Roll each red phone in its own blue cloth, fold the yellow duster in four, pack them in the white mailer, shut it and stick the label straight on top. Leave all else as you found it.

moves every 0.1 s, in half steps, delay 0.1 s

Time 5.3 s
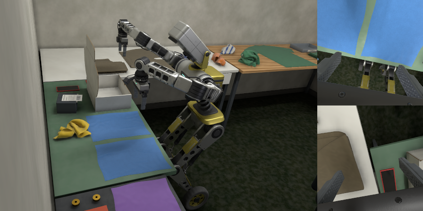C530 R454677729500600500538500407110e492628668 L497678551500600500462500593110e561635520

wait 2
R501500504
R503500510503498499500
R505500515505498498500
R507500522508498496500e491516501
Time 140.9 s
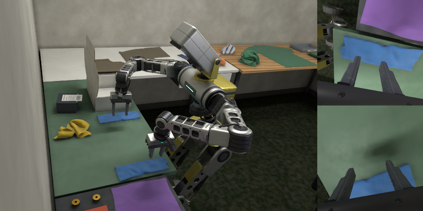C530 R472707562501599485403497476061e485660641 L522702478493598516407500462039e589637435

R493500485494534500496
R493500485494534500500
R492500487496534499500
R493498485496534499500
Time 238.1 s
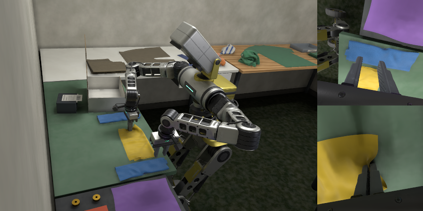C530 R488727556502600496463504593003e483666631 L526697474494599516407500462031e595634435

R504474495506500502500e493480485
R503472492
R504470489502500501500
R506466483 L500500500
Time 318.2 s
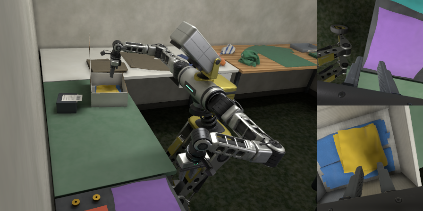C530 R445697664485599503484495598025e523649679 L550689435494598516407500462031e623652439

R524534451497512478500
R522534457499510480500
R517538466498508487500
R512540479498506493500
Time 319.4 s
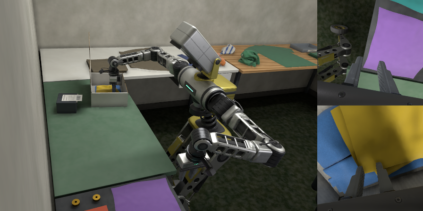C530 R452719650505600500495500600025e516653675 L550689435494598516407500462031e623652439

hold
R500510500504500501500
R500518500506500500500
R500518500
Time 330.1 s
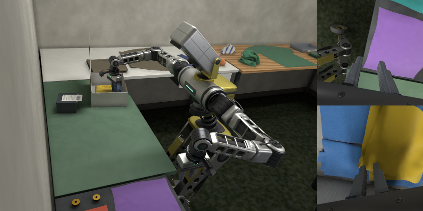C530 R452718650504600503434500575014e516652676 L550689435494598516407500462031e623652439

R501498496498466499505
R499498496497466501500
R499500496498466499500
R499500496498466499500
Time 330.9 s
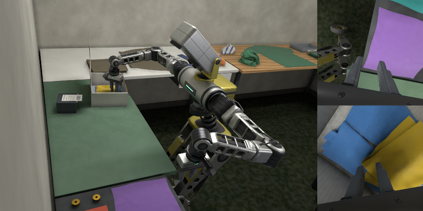C530 R452717648503600502405502532024e516652676 L550689435494598516407500462031e623652439

R499498496498466499505
R499498496498464499500
R501500496498466499500
R502500494498466499500
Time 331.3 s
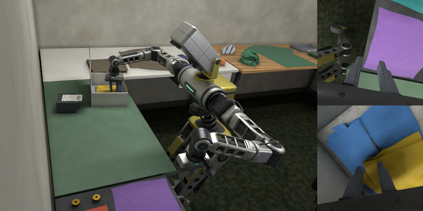C530 R452717647503600501400503506029e516652675 L550689435494598516407500462031e623652439

R499498496499466502504
R499500496500470500500
R503504499498476499500
R503512499498484499500
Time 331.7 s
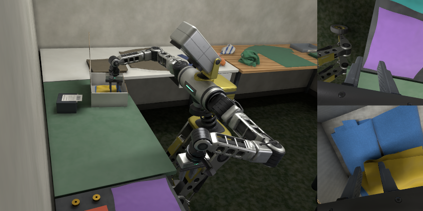C530 R452717646503600501402503482033e516652675 L550689435494598516407500462031e623652439

R504518499
R504516499
R504512501
hold
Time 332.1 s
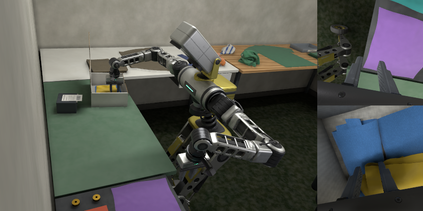C530 R453720646503600501403503477033e516653676 L550689435494598516407500462031e623652439

hold
hold
R499506502501494498500
R499512502502490494500
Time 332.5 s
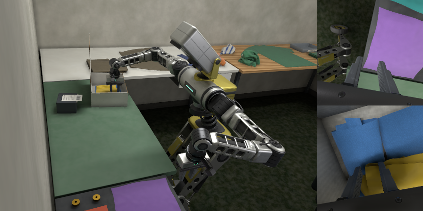C530 R453721646503600501403503477033e516653676 L550689435494598516407500462031e623652439

R499514502501492496500
R500512500
hold
R500502500500500500496
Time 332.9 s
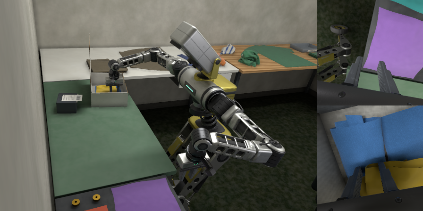C530 R453723646505600501404505472033e515654675 L550689435494598516407500462031e623652439

R498502499
R496502499498500499493
R496502499
R494502498501500498492
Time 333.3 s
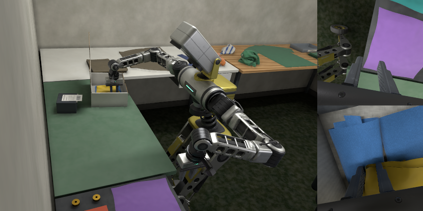C530 R453723646505600501404505472024e515654675 L550689435494598516407500462031e623652439

R494502498
R494502498500500500497
R494502500
R494502500500500500495
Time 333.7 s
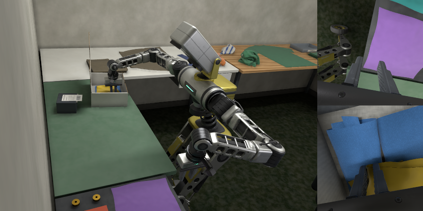C530 R452723646505600501404505472013e514654674 L550689435494598516407500462031e623652439

R494502498
R492502497500500500497
R492502497
R494500498500500500504
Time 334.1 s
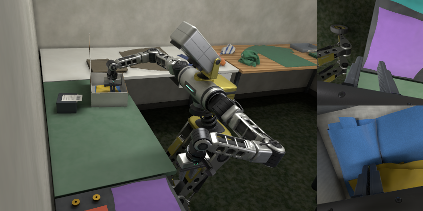C530 R451723646505600501404505472003e513655673 L550689435494598516407500462031e623652439

hold
hold
R500502500500500500495
hold
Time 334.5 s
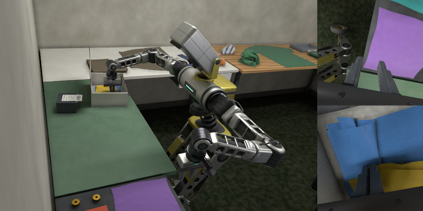C530 R450723645505600501404505472003e512655673 L550689435494598516407500462031e623652439

hold
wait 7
R498496499
R497490501
R501484503
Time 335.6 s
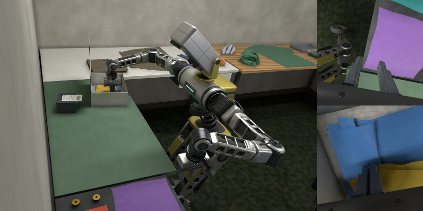C530 R450723645505600501404505472002e512655673 L550689435494598516407500462031e623652439

R503484503
R503484503
R503486503
R503490503
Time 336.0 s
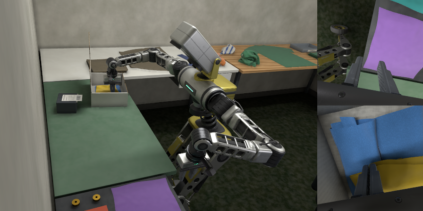C530 R450719646505600501404505473002e513654673 L550689435494598516407500462031e623652439

hold
hold
hold
R505500504500496500500
R509498510500490500500
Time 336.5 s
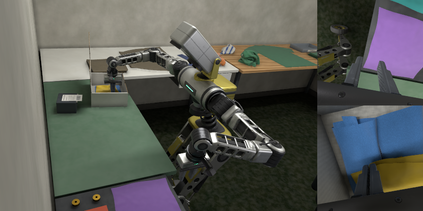C530 R451718646505600501404505472002e513654674 L550689435494598516407500462031e623652439

R512498513499490497500
R513498511499490497500
R512498513501490498500
R512498513501488498500
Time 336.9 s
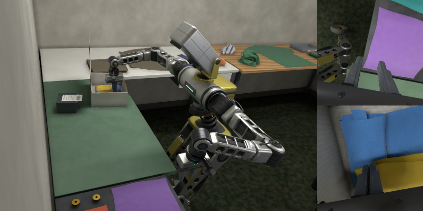C530 R453718649506600501407506465002e516653675 L550689435494598516407500462031e623652439

R513502511499488497500
R511504512499490497500
R509504512501492498500
R507504511501492498500
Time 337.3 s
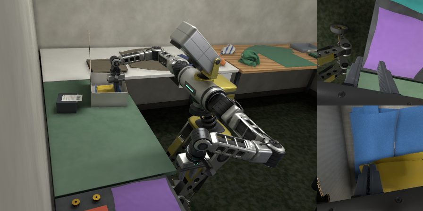C530 R456718652508600502410508457002e518652676 L550689435494598516407500462031e623652439

R507506511501490498500
R507506511499490497500
R507510509
R504512506
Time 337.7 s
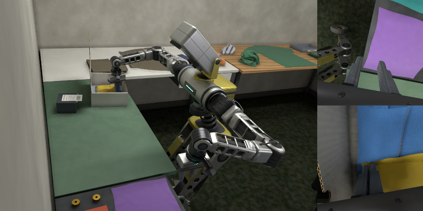C530 R457720654509600502413509452002e519652677 L550689435494598516407500462031e623652439

R504510501
hold
R500500500
hold
R500500500500500500510
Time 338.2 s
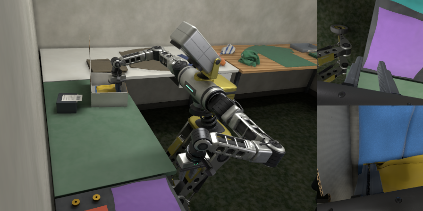C530 R458721654509600502413509452002e519651677 L550689435494598516407500462031e623652439

R502500501
R505500504500500500519
R509500505
R509500505
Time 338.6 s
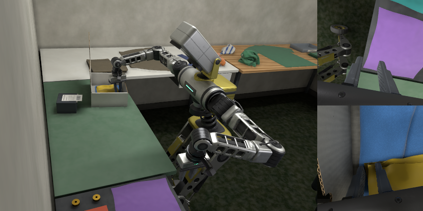C530 R459721655509600502413509452021e520651677 L550689435494598516407500462031e623652439

R508496503
R506492502
R503486503
R503482503
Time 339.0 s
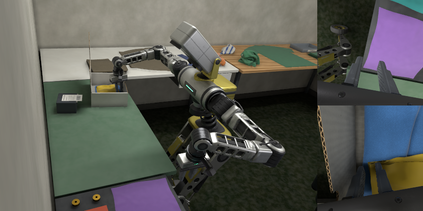C530 R460720656509600502413509452021e521650678 L550689435494598516407500462031e623652439

R504472501
R502460501500500500503
R500438500
R502418501
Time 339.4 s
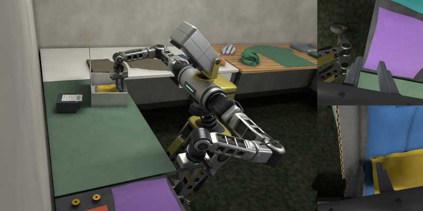C530 R461714656509600502413508452024e523649679 L550689435494598516407500462031e623652439

R506410502
R511416506
R509448505
hold
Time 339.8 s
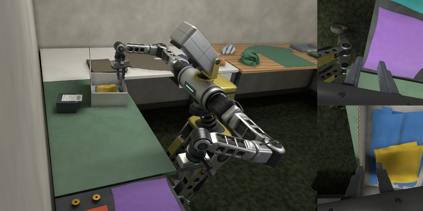C530 R462694657508600502413508452024e525648680 L550689435494598516407500462031e623652439

hold
hold
hold
hold
R503498491
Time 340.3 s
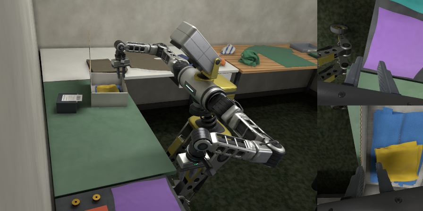C530 R462694657509600502413509452024e525648680 L550689435494598516407500462031e623652439

R508496477499502502503
R515494457499504504500
R521492440501506504500
R529490425501508504500
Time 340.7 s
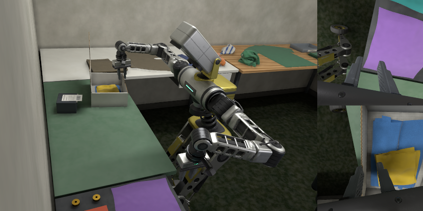C530 R465693650507600501412507453027e525647680 L550689435494598516407500462031e623652439

R533490414499508504500
R535490408499508504500
R535490406499508504503
R535488408499508504500
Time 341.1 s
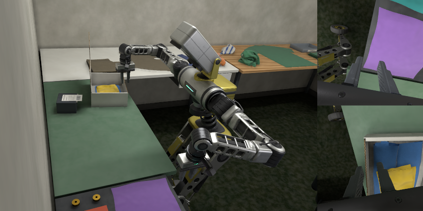C530 R472690631504600501409504459027e523648679 L550689435494598516407500462031e623652439

R534488410499508504500
R531490420497508503500
R526492433497506501500e460504475 Le500502500
R517494453499504502500
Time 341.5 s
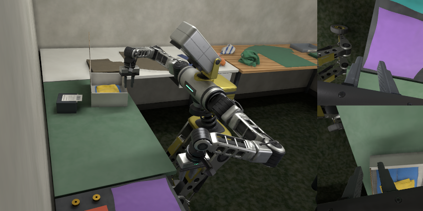C530 R479688613501600500407501464030e514651674 L550689435494598516407500462031e623652439

R511496470
hold
R501500496
hold
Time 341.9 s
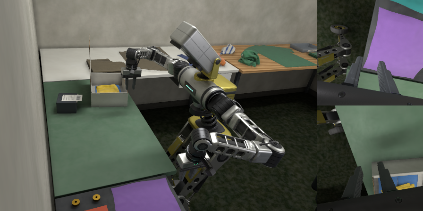C530 R481687607500600500406500465030e509651671 L550689435494598516407500462031e623652439

hold
R500498500
R500490500e502488501 L500490500e502490501
R500474500e502472501 L500474500e502474501
R500460500e502458501 L500458500e502458501
R500450500e500454500 L500450500e500452500
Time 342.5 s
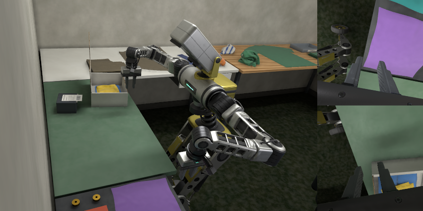C530 R481684607500600500406500465030e509648671 L550687435494598516407500462031e623650439

R500446500e498454499 L500446500e500452500
R500450500e498454499 L500450500e500454500
R500460500e502456501 L500458500e502456501
R500474500e503464503 L500474500e502464501
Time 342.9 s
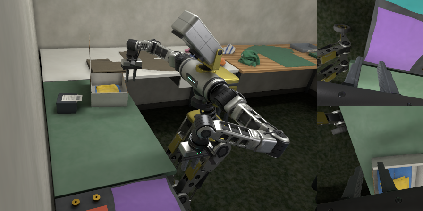C530 R481673607500600500406500465030e508638670 L550675435494598516407500462031e623639439

hold
L500500500
R500500500500502500500
hold
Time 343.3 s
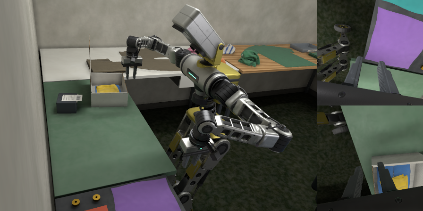C530 R481670607500600500406500465030e509634671 L550672435494598516407500462031e623635439

hold
B500500501
B500500505
B500500513
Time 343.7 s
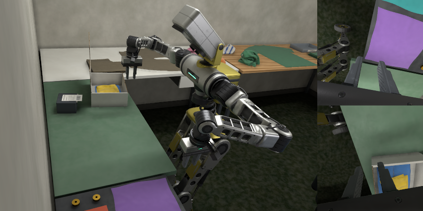C530 R481670607500600500406500466030e509634671 L551672435494598516408500462031e623635439

B500500522
B500500530
L503500499 B500500537
B500500544
